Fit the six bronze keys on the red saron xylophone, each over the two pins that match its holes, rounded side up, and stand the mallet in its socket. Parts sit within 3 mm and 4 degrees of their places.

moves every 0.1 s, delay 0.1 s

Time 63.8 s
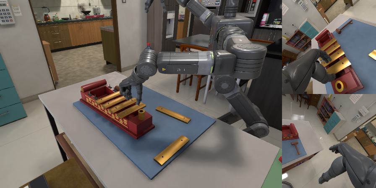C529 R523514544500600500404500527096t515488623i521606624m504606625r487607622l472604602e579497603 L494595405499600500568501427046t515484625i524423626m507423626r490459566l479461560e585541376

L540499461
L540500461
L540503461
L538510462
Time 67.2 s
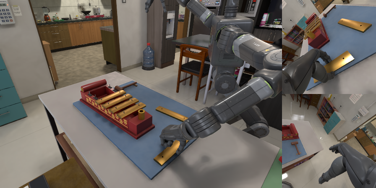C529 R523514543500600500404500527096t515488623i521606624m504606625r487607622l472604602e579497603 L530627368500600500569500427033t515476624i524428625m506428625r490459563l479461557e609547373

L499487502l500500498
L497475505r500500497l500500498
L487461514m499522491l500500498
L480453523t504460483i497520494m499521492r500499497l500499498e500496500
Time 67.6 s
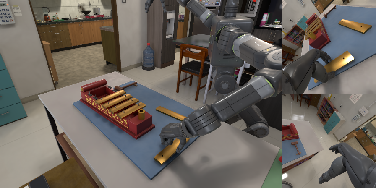C529 R523514543500600500404500527096t515488623i521606624m504606625r487607622l472604602e579497603 L529623368500600500569500427033t515477624i524429625m506429625r490459560l479460554e610546373

L473452530t504462485i497519495m499519493l500499498e493496500
L470456532t504464486i498518495
L469459533500501500500t504465487m499518493r499499499l500499499
L468459533t503466488i498517495r499499499l500499499
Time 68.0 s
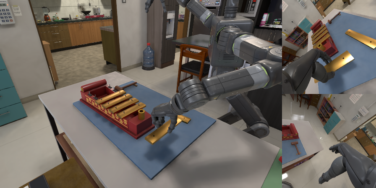C529 R523514544500600500404500527096t515488623i521606624m504606625r487607622l472604602e580497603 L518605380501600500568499427033t515477624i524429625m506429625r490458557l478459552e606543373

L468462534t503467488m499517493
L466467537t503468488r500499499
L464475539
L462483541t503464487i499519495m500519493
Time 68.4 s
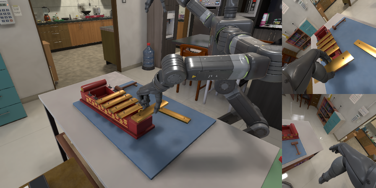C529 R523514543500600500404500527096t515488623i521606624m504606625r487607622l472604602e579497603 L507593392500600500568500427033t515477624i523429625m505429625r490458556l478458551e598542374

L461490542t503462485i499520494m500520492
L461495542
L460497542
L460497543t504463485e456499516
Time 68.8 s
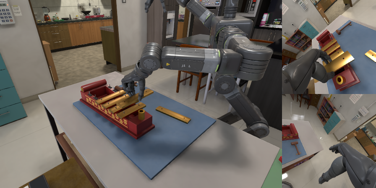C529 R523514543500600500404500527096t515488623i521606624m504606625r487607622l472604602e579497603 L491589408501600500568499427033t515477624i524429625m506429625r490457556l478458551e582542377

L461498543i497519495e456496519
L461499543
L462503542
L461505542
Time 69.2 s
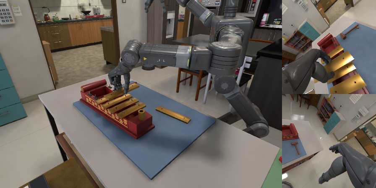C529 R523514544500600500404500527096t515488623i521606624m504606625r487607622l472604602e580497603 L473590427501600500568499427033t515477624i523429626m506429625r490457556l478458551e559541387

L462507541t504464486m499519492
L463508540
L466510538
L470511534e469505536
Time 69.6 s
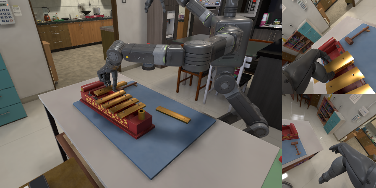C529 R522514544500600500404500527096t515488623i521606624m504606625r487607622l472604602e580497603 L459594441501600500568499427033t515477624i523429626m505429625r490457556l478458551e547543397

L480512524e478504527
L489510513
L498505503i499519494
L501499501t503465486
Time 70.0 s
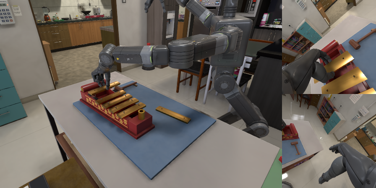C529 R522514544500600500404500527096t515488623i521606624m504606625r487607622l472604602e580497603 L450601451501600500568499427033t515477624i523429626m505429625r490457556l478458551e538545409

hold
hold
Lt503463486m500519492
hold
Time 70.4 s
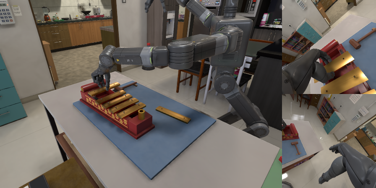C529 R523514543500600500404500527096t515488623i521606624m504606625r487607622l472604602e580497603 L450601451500600500568500427033t514477624i524429625m505429625r490457556l478458551e538545409

hold
L502499500500500501500
L502502500
L502504500
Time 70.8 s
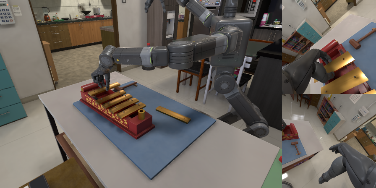C529 R523514544500600500404500527096t515488623i521606624m504606625r487607622l472604602e580497603 L450602451500600500568500427033t514477624i524430625m506429625r490457556l478458551e538546408

L501503501
L501504501
L501506501t505464486i498517495
L502508501
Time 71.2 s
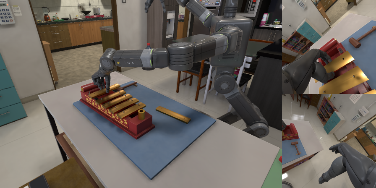C529 R523514544500600500404500527096t515488623i521606624m504606625r487607622l472604602e580497603 L450604451500600500568500427033t514477624i524430625m506429625r490457556l478458551e538547409

L502507501
L501503501
hold
hold
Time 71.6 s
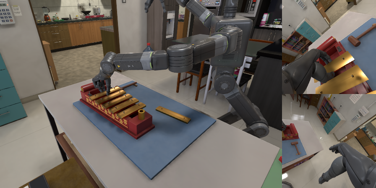C529 R523514543500600500404500527096t515488623i521606624m504606625r487607622l472604602e580497603 L450608451500600500568500427033t514477624i524429625m506429625r490457556l478458551e538549409

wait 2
L502500500t503471491i498514497m499515495
Lt501490498i499505499m500505498
Lt500501500i500499500m500499500
Lt500501500m500499500
Lt500501500i500499500m500499500
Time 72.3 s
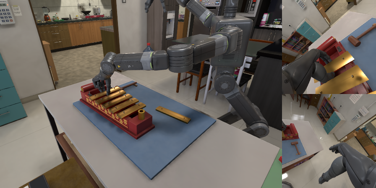C529 R523514544500600500404500527096t515488623i521606624m504606625r487607622l472604602e579497603 L450608451499600500568500427037t514479624i524428626m506428625r490457556l478458551e538549409

L502498501t500502500i500498500m500498500
L505489500t500506500i500494500m500495500r500501501l500501501
L511479498500503500500t501506500m500494500r500501502l500500503
L524475494500509500500t501506500i500498500m500498500r500502506l501502505
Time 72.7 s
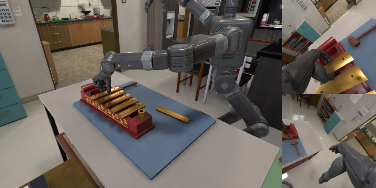C529 R522514544500600500404500527096t515488623i521606624m504606625r487607622l472604602e579497603 L451605451500600500567500426046t515483624i524422626m506422625r490458557l478459552e539548407

L537478491500516500500t501502500r500501504l500501503e519491475
L545482488500520500500t500499500r500502504l501502505e524492472
L547485488500521500500t500498500r500502503
L547488488500521500500r500501503
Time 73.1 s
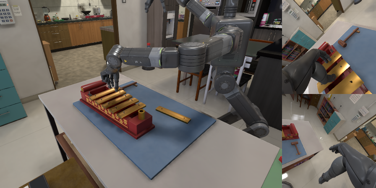C529 R523514543500600500404500527096t515488623i521606624m504606625r487607622l472604602e579497603 L467598446499600500548500412047t515485624i524423626m506423625r490461563l479461558e548545397

L548491488500521499500
L549493488500521499500r500499501l500500501
L549495489500521499500r500499501
L550497488500521499500r500499501
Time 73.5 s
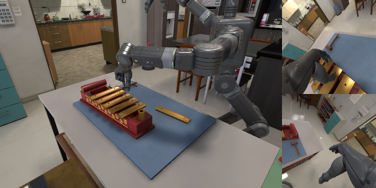C529 R523514544500600500404500527096t515488623i521606624m504606625r487607622l472604602e579497603 L483596442499600500525500403047t515484624i524423626m506423625r490460565l479461559e556544390

L549498488501521499500r500500501
L548500487500521499500r500500501
L548502488500521500500
L547507488500521500500
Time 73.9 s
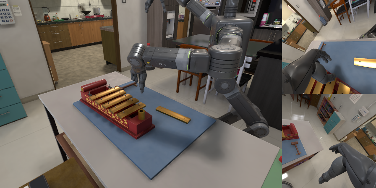C529 R523514543500600500404500527096t515488623i521606624m504606625r487607622l472604602e579497603 L502596437499600500496500400046t515484624i524423626m506423625r490460566l478461560e567544383

L546512488500521499500
L544518489500521499500
L543523490500521499500
L541526490500520499500
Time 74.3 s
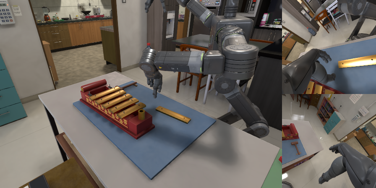C529 R523514544500600500404500527096t515488623i521606624m504606625r487607622l472604602e579497603 L522603431499600500464500407046t515484624i524423626m506423625r490460566l479461560e578543378

L539526490500520499500
L535527491500519500500
L531526493500517500500
L522523495500512500500
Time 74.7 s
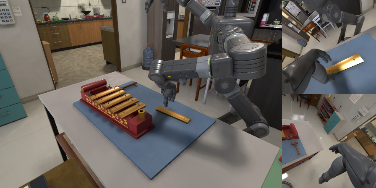C529 R523514543500600500404500527096t515488623i521606624m504606625r487607622l472604602e579497603 L535612428500600500444500417046t515484624i524423626m506423625r490460566l479461560e582542376

L512517498500507500500
L504509500
hold
hold
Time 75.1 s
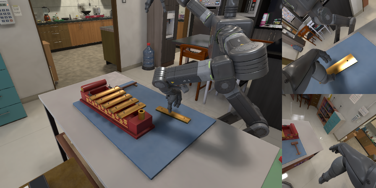C529 R523514543500600500404500527096t515488623i521606624m504606625r487607622l472604602e579497603 L539619426500600501437500423046t515484624i524423626m506423625r490460566l479461560e583542376

L500499501
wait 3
L500499501
hold
hold
L500507500
L500514500499500500500
L500517501
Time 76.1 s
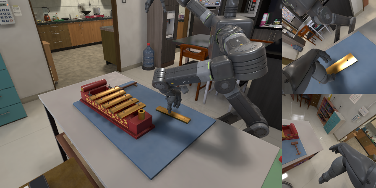C529 R523514544500600500404500527096t515488623i521606624m504606625r487607622l472604602e579497603 L539621426500600501437500423046t515484624i524423626m506423625r490460566l479461560e582542376

L501515501
L501512501
L500508501
hold
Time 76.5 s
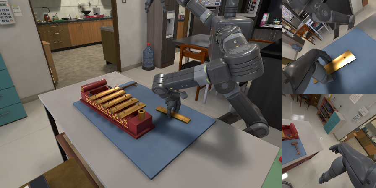C529 R523514543500600500404500527096t515488623i521606624m504606625r487607622l472604602e579497603 L539627426500600500437500423046t515484624i524423626m506423625r490460566l479461560e580543377

hold
L500501501500500500500
hold
hold
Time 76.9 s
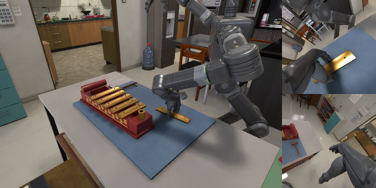C529 R523514544500600500404500527096t515488623i521606624m504606625r487607622l472604602e579497603 L539627426500600500437500423046t515484624i524423626m506423625r490460566l479461560e579544377

Lt500495500i500506500m500506500
L501500501t500489500i500512500m500511500
Lt500488500m500511500
Lt500492499i499506499m500502499
Lt502475493i498509497m499510495r500500498l501499498
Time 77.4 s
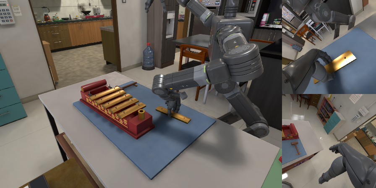C529 R523514544500600500404500527096t515488623i521606624m504606625r487607622l472604602e579497603 L539627427500600500437500423036t515480625i524429626m506429626r490460566l479461560e579544377

Lt504460484i498517494m499518492r500500497
L500500500t505458482i498520493m499520491r500500497l501500497
L500498501t505457481i497523493m499524490r500500497l500500497
L499488502500499500500r500500497
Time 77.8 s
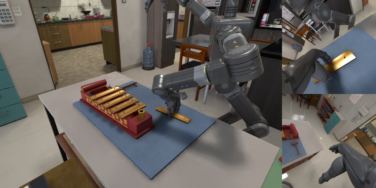C529 R523514543500600500404500527096t515488623i521606624m504606625r487607622l472604602e579497603 L539627426500600500437500423033t515477624i524429625m506429625r490460563l479460557e580544377

L495476503500497500500r500500497l500500498
L483463507500491500500t504461483i499522493m500522491r500500497l500499498
L472454511500484500500t502465487i499519495m501519493l500499498
L462454515500480501500t502466487m501518493r500499498l500499498
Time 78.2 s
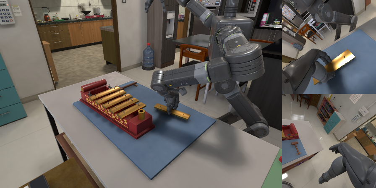C529 R523514543500600500404500527096t515488623i521606624m504606625r487607622l472604602e580497603 L535618428500600500443500418033t516477624i524429626m505429625r490460559l479460554e580543377

L459459516500479500500t502467488i498517495r500499498l500499498
L457463516500480500500t501469489m499517493l500499498
L457465516500480500500t501470490i498516496m499517494r499499499
L455470517500480501500i498515496
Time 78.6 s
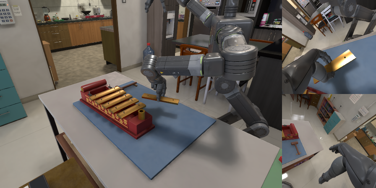C529 R523514544500600500404500527096t515488623i521606624m504606625r487607622l472604602e580497603 L520605433501600500465500406033t516477624i524429626m507429625r490459557l478459552e576544379

L452476519500479501500t502470490r500499499
L450484519500479501500r500498499e471503515
L448490519500479500500t503467488i498516495m499518493e469501518
L448494519500480500500t503465487i498518495m499519492
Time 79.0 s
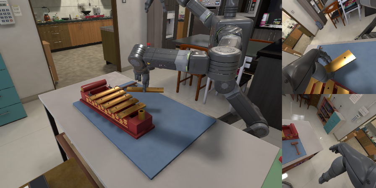C529 R523514544500600500404500527096t515488623i521606624m504606625r487607622l472604602e579497603 L499596441500600500496500400033t515477624i524429626m506429626r490457556l478458551e562545386

L448496520499480501500
L448497520499479501500t503464486m499520492
L448496519500479501500
L448497519500479501500
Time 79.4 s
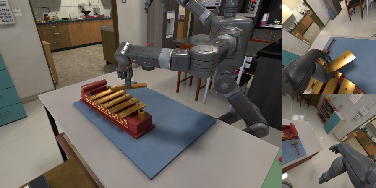C529 R522514544500600500404500527096t515488623i521606624m504606625r487607622l472604602e580497603 L480596447501600500520500402033t515477624i524429626m506429625r490457556l478458551e552547393

L449497519500480502500e469498532
L448498520499480502500
L449498519499480502500
L452501518499481501500
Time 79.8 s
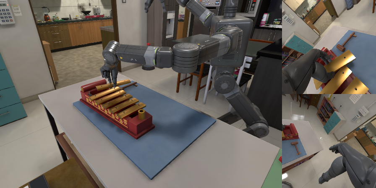C529 R522514544500600500404500527096t515488623i521606624m504606625r487607622l472604602e580497603 L456596456501600500550500413033t515477624i524429626m506429625r490457556l478458551e537547410

L457503516500482501500
L470506511500488501500
L484507506499493502500
L495505502
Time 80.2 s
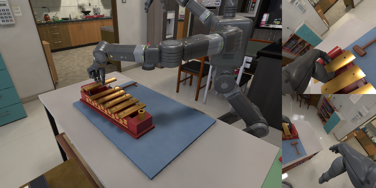C529 R522514544500600500404500527096t515488623i521606624m504606625r487607622l472604602e580497603 L441599461501600501566500425033t515477624i524429626m506429625r490457556l478458551e530548423

hold
L502496500
hold
hold
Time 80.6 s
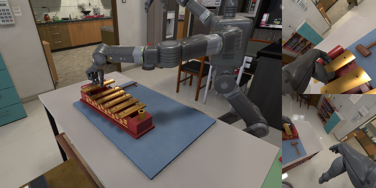C529 R523514543500600500404500527096t515488623i521606624m504606625r487607622l472604602e580497603 L440601461500600500568500427033t515477624i524429626m506429625r490457556l478458551e530549424

hold
hold
L503494501
hold
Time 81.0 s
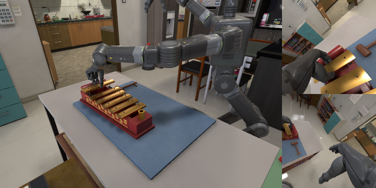C529 R522514544500600500404500527096t515488623i521606624m504606625r487607622l472604602e580497603 L440601461500600500568500427033t515477624i524429626m506429625r490457556l478458551e530549424

L503494501500500500500
hold
hold
hold
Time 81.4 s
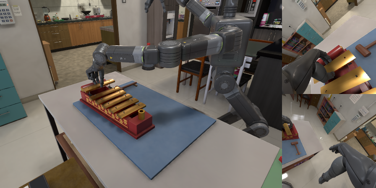C529 R523514544500600500404500527096t515488623i521606624m504606625r487607622l472604602e580497603 L440601461500600500568500427033t515477624i524429626m506429625r490457556l478458551e530549424

L502499501
L502502501500501500500
L502504501
L502503501
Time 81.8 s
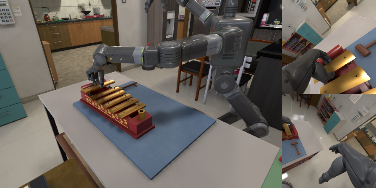C529 R523514544500600500404500527096t515488623i521606624m504606625r487607622l472604602e580497603 L440602461500600500567500426033t515477624i524429626m506429625r490457556l478458551e530549424

L502505500
L502506500
L502507501
L502506501
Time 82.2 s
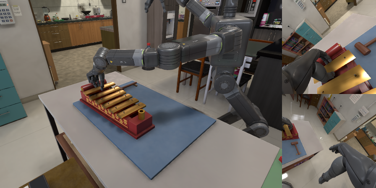C529 R523514544500600500404500527096t515488623i521606624m504606625r487607622l472604602e580497603 L440606461500600500567500426033t515477624i524429626m506429625r490457556l478458551e530551425

L502503501
L502498501500500501500
L502497501
hold
